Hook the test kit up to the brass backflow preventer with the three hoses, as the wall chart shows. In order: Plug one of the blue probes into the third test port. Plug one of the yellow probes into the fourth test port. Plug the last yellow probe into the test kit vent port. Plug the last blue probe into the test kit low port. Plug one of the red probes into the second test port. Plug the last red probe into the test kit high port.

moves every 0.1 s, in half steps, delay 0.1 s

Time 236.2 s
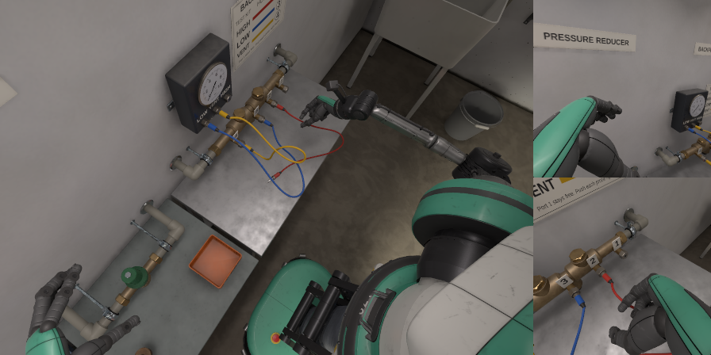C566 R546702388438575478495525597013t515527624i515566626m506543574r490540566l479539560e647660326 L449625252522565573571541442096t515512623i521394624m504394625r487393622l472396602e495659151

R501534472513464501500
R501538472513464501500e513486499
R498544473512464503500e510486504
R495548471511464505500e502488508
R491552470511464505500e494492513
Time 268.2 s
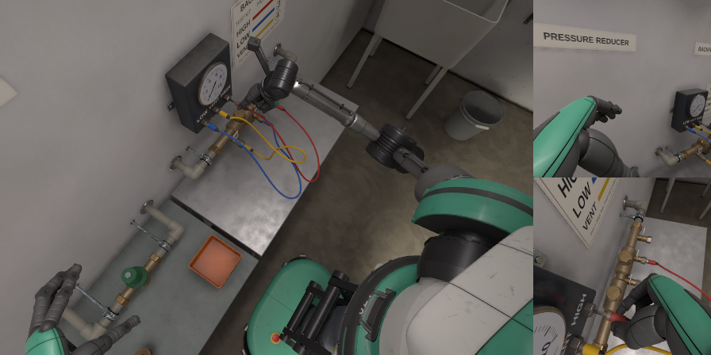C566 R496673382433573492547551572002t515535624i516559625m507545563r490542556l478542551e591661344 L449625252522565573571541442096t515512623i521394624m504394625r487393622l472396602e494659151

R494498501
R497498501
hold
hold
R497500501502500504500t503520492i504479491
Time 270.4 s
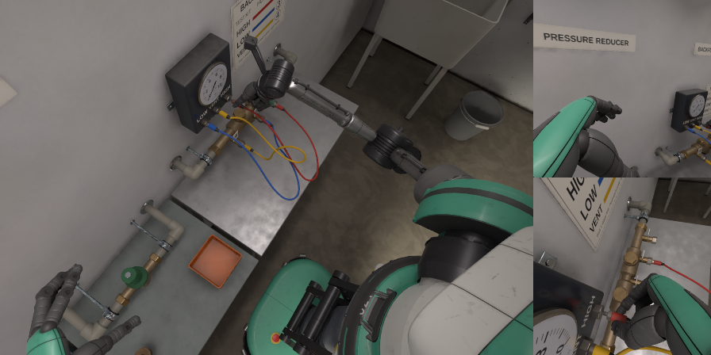C566 R493674383430572494546551572002t514536624i515560626m507545563r490542556l478542551e589661343 L449625252522565573571541442096t515512623i521394624m504394625r487393622l472396602e495659151

R506502494502504504500t501498500i500501500e516502501
R516502486505508508500t501498500i500501500
R521504482505508510500
R521504482505508510500t500499500i500501499
R514500490
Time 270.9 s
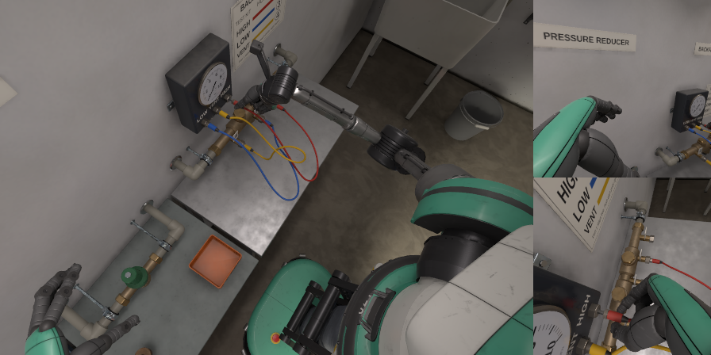C566 R496674381426568499547552572006t515533624i515563626m507545563r490542556l478542551e596663342 L449625252522565573571541442096t515512623i521394624m504394625r487393622l472396602e495659151

R505500496
Rt500498500m500501503r500498503l500500502
Rm500498507r500498506l501498505
Rm500499505r500499505l501497505
Rm500499506r500500503l501498505
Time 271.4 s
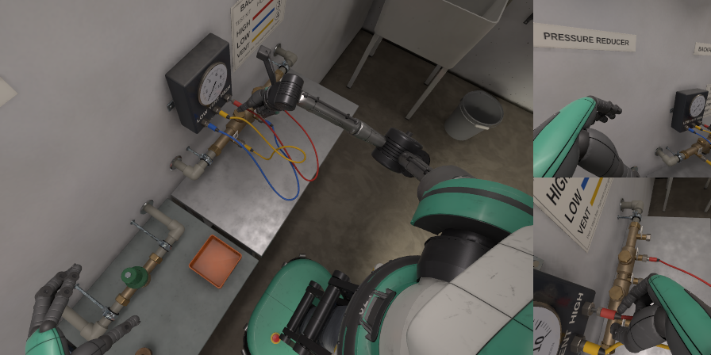C566 R497674380425566501547552571007t515531624i515564625m507544567r490541560l478541554e597664342 L449625252522565573571541442096t515512623i521394624m504394625r487393622l472396602e495659151

R503498499502500501500t500503501i500497501m499500506r500500505l500499505
hold
R503500499t500504500i500496500
Rt500505500i501493500m500500501
Rt500505500
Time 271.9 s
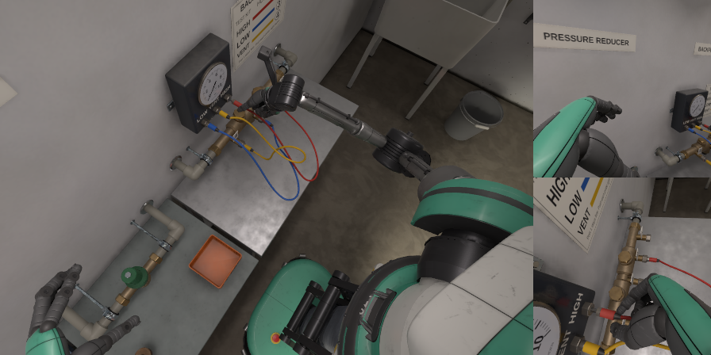C566 R497674380425566502547551572003t515534624i516561626m506544574r490540565l478539560e598664342 L449625252522565573571541442096t515512623i521394624m504394625r487393622l472396602e495659151

Rt500504500i500499500
R497498501t500505500
R492498502t501508497i502488496m500500499l501500499
R487500506t502516493i504478492m500500497r500500497l501500497
R482500510t503523489i505471488
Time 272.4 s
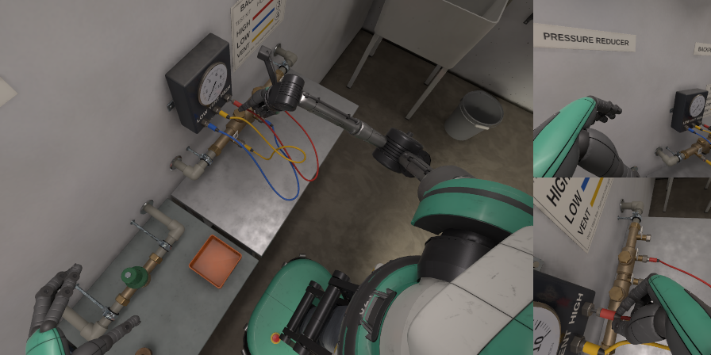C566 R497674380425566502547551572000t514539624i516559626m506544574r490541565l479539560e597664342 L449625252522565573571541442096t515512623i521394624m504394625r487393622l472396602e495659151

R476498515m500500497
R468496517t503523490m500500497r500500497l501500497
R465498518m500500497
R469500516m500500497r500500497
R483498508m500500497r500500497l500500498
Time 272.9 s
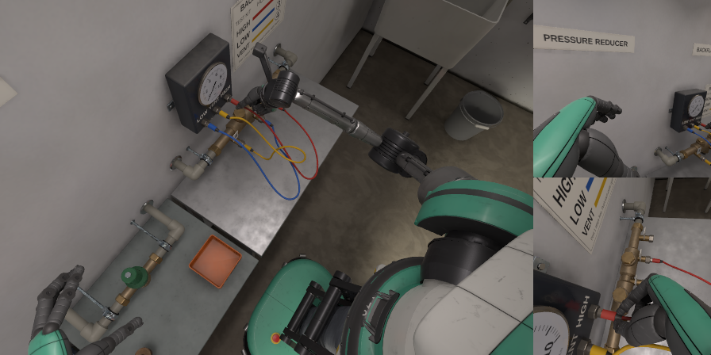C566 R494674382426567501548551571000t512540624i516557626m506544569r491540561l480539555e593663342 L450625252522565573571541442096t515512623i521394624m504394625r487393622l472396602e495659151

R491500504
R498500499m500500497r499501497l500500498
R503500495
R503498495m500500497l500501498
hold
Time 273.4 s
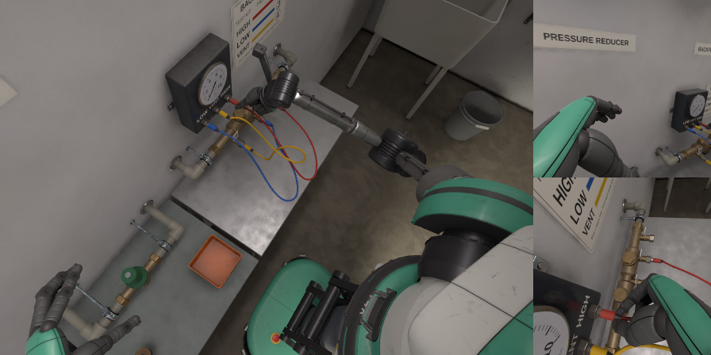C566 R495674382425566502547551572000t515539624i516556626m506544565r490541557l479539553e595664342 L449625252522565573571541442096t515512623i521394624m504394625r487393622l472396602e495659151

R500498496
Rm500501499r500502499l500501499
hold
Rt502520492i504477490m500501500r500501500l500501500
R501496498t501508496i501489495m500500502r500499502l501499503
Rt500494500i500504499m500500506r500498507l501498507
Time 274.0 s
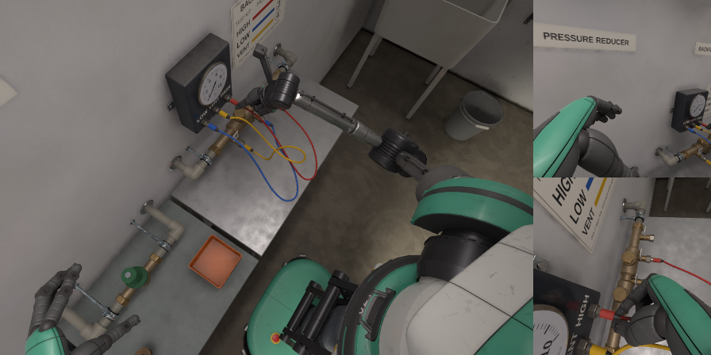C566 R495674381425566502547551572000t515539624i516557626m506545563r490542557l478541552e595664342 L449625252522565573571541442096t515512623i521394624m504394625r487393622l472396602e495659151

Rt500489500i499510499m500499507r500499505l500499505
Rt500488501i499511500r500499503l500499503
R503496499i499509500r500500502l500500502
Rt500497500i500503500m500500502
Ri500499500m500500502r500500502
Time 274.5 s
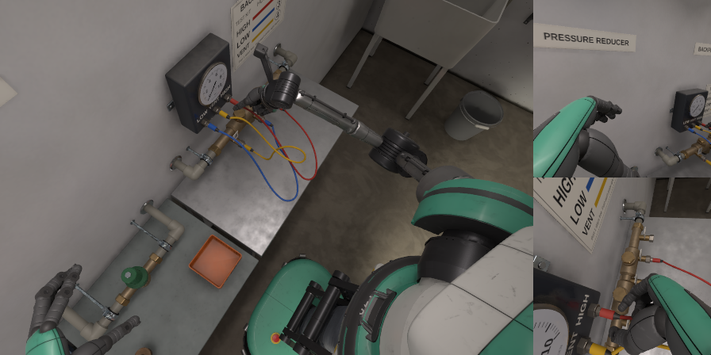C566 R495674381425566502547551572014t515527624i515568625m506544571r490541563l478539558e595664342 L449625252522565573571541442096t515512623i521394624m504394625r487393622l472396602e495659151

Rm500500502r500500502l501500502
R504496500t500497500i500502500m500500502r500500502
R512490500m500500502
R522480500e518490509
R530470498503500499500r500499501
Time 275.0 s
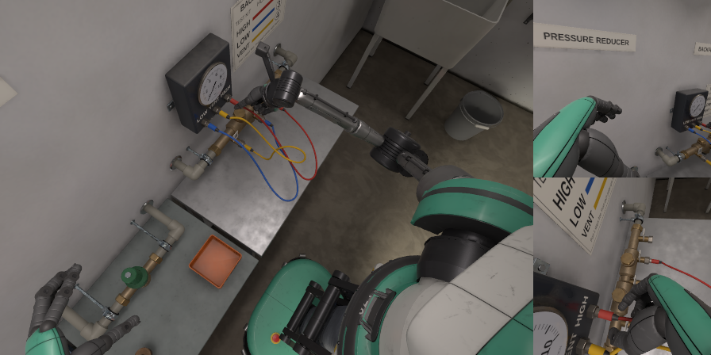C566 R497672381425566502547551572017t515525624i515569625m506544574r490541565l479539560e597663343 L449625252522565573571541442096t515512623i521394624m504394625r487393622l472396602e495659151

R541460491
R550452482503500499500
R556448476503500499500
R560450472506500499500
R564458474506502499500
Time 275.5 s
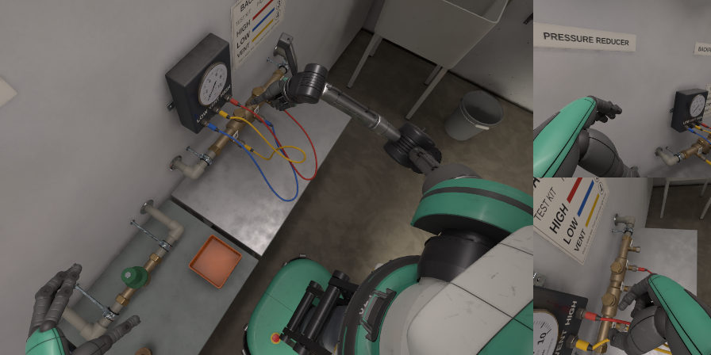C566 R511660376425566504547549573017t515524624i515570625m506544574r490540566l479539560e606660345 L449625252522565573571541442096t515512623i521394624m504394625r487393622l472396602e495659151

R570466480506502499500e559486504
R576476489504500498500
R580484497504500498500
R577490502
R568494505503500499500
